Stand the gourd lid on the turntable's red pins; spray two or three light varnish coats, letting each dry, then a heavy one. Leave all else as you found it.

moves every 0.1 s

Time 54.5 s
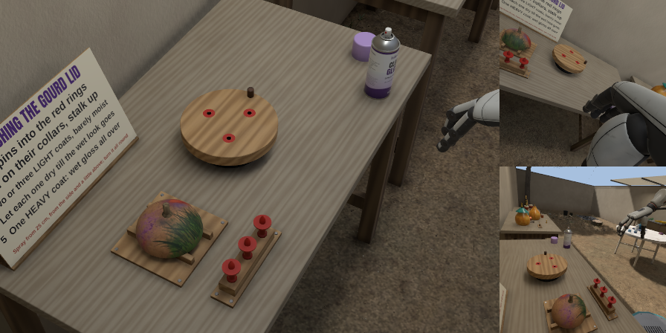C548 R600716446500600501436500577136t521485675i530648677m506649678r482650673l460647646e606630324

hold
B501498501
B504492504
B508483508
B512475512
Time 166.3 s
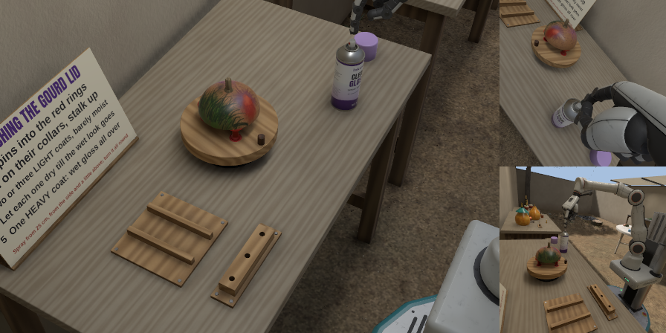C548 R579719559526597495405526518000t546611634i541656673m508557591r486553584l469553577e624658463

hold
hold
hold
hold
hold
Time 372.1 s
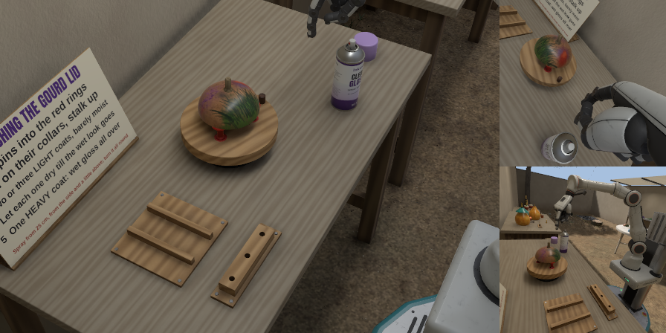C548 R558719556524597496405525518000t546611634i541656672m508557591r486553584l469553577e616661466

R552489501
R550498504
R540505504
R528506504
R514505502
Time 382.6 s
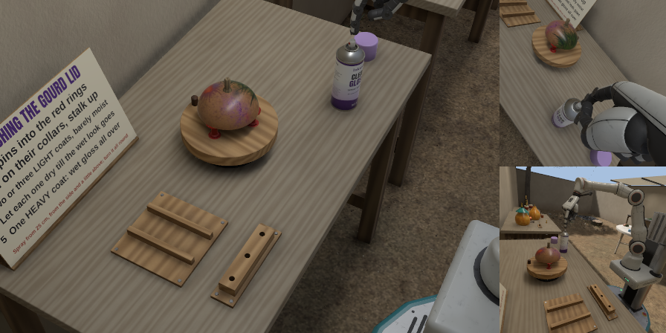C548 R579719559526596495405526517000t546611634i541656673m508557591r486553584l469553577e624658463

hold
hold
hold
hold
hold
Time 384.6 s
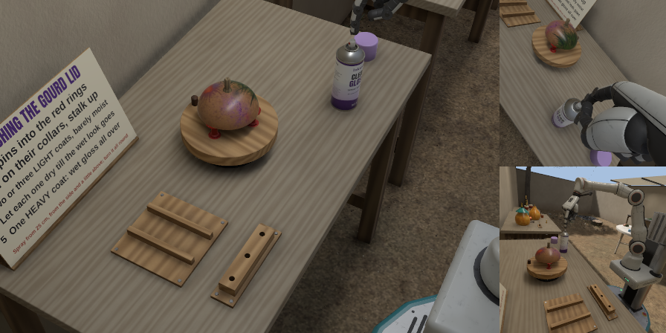C548 R579719559526596495405526517000t546611634i541656673m508557591r486553584l469553577e624658463

hold
hold
hold
hold
hold
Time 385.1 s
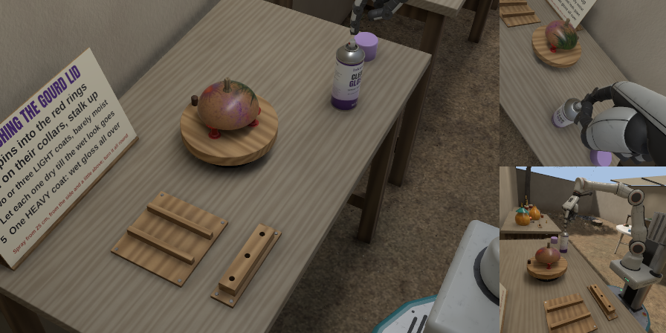C548 R579719559526596495405526517000t546611634i541656673m508557591r486553584l469553577e624658463

hold
hold
hold
hold
hold
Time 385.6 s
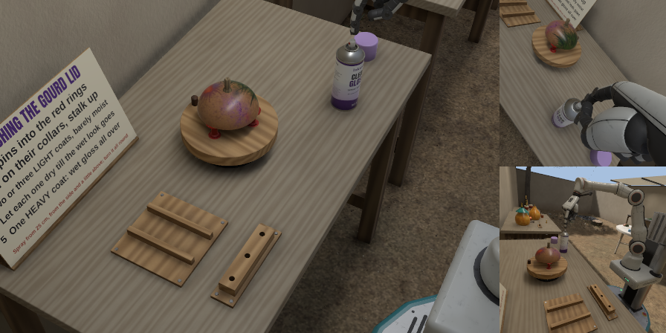C548 R579719559526596495405526517000t546611634i541656673m508557591r486553584l469553577e624658463

hold
hold
hold
hold
hold
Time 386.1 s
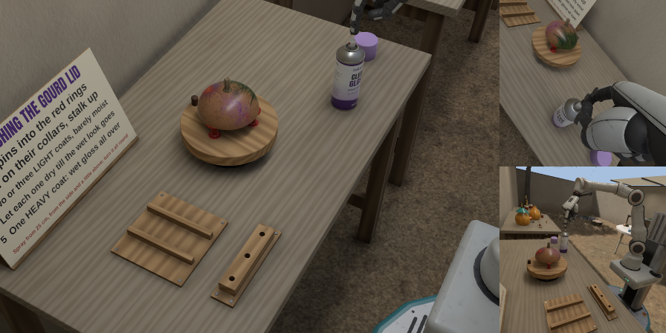C548 R579719559526596495405526517000t546611634i541656673m508557591r486553584l469553577e624658463

hold
hold
hold
hold
hold
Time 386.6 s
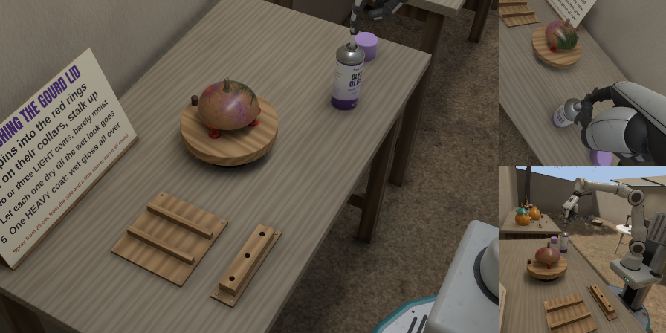C548 R579719559526596495405526517000t546611634i541656673m508557591r486553584l469553577e624658463

hold
hold
hold
hold
hold
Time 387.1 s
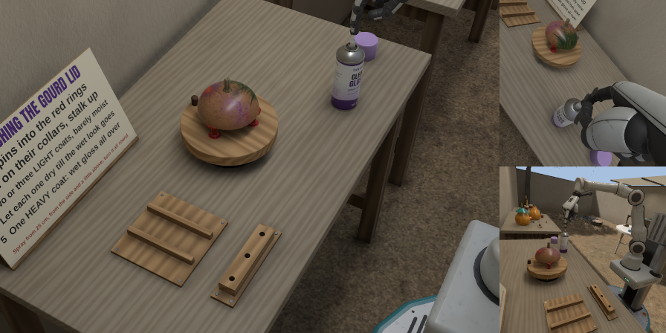C548 R579719559526596495405526517000t546611634i541656673m508557591r486553584l469553577e624658463

hold
hold
hold
hold
hold
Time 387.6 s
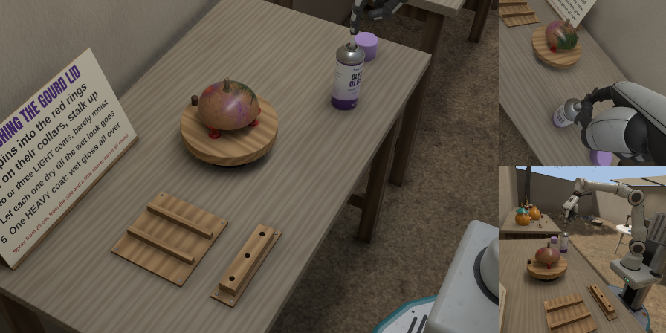C548 R579719559526596495405526517000t546611634i541656673m508557591r486553584l469553577e624658463

hold
hold
hold
hold
hold
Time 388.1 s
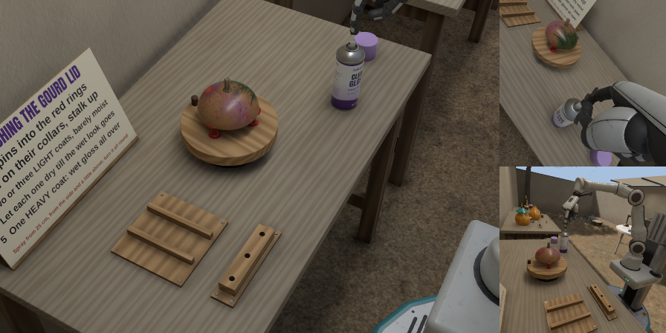C548 R579719559526596495405526517000t546611634i541656673m508557591r486553584l469553577e624658463

hold
hold
hold
hold
hold
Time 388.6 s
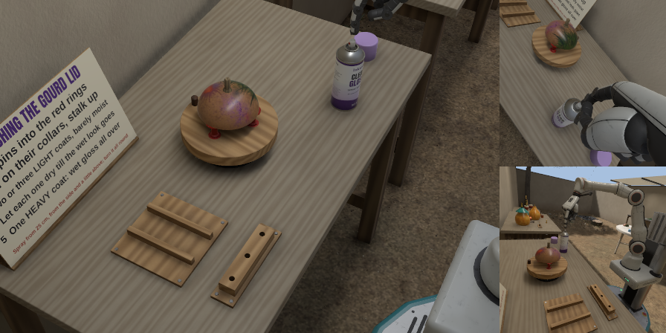C548 R579719559526596495405526517000t546611634i541656673m508557591r486553584l469553577e624658463

hold
hold
hold
hold
hold
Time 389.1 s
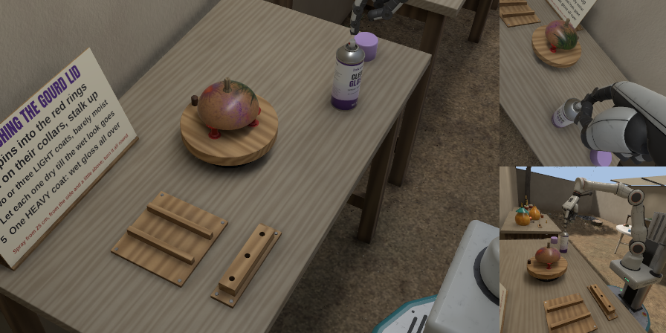C548 R579719559526596495405526517000t546611634i541656673m508557591r486553584l469553577e624658463

hold
hold
hold
hold
hold
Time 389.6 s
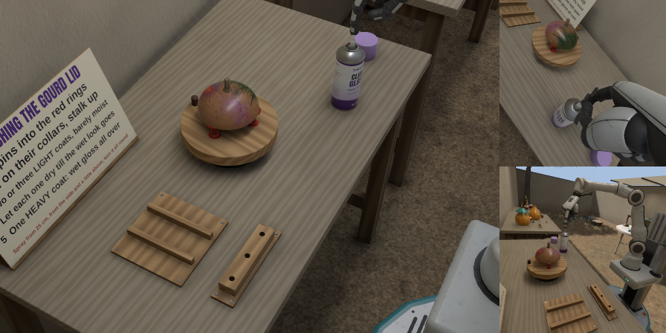C548 R579719559526596495405526517000t546611634i541656673m508557591r486553584l469553577e624658463

hold
hold
hold
hold
hold
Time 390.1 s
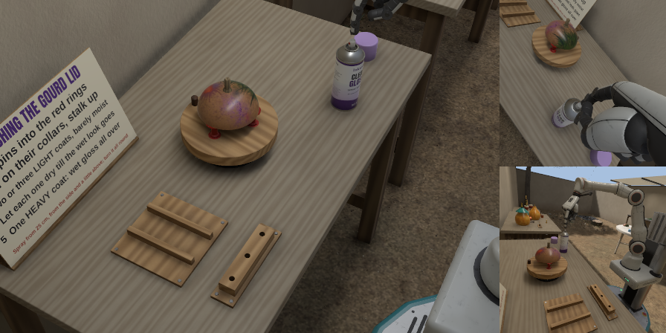C548 R579719559526596495405526517000t546611634i541656673m508557591r486553584l469553577e624658463

hold
hold
hold
hold
hold
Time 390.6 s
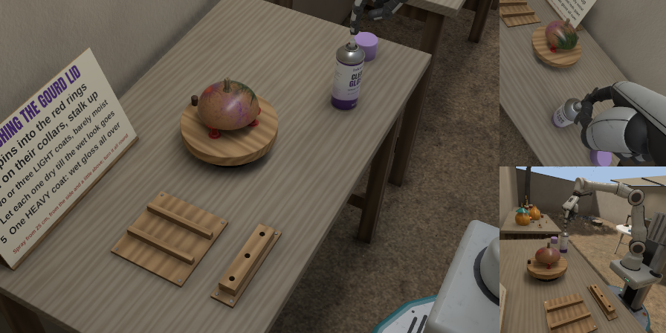C548 R579719559526596495405526517000t546611634i541656673m508557591r486553584l469553577e624658463

hold
hold
hold
hold
hold
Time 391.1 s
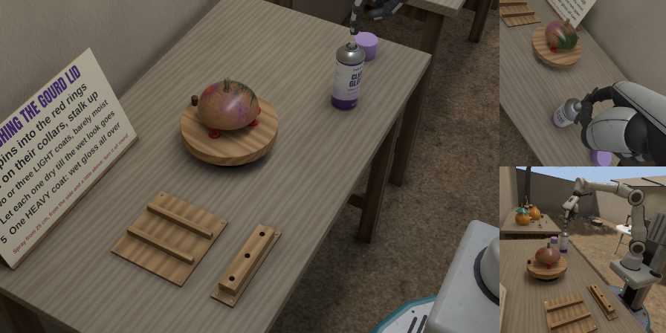C548 R579719559526596495405526517000t546611634i541656673m508557591r486553584l469553577e624658463

hold
hold
hold
hold
hold
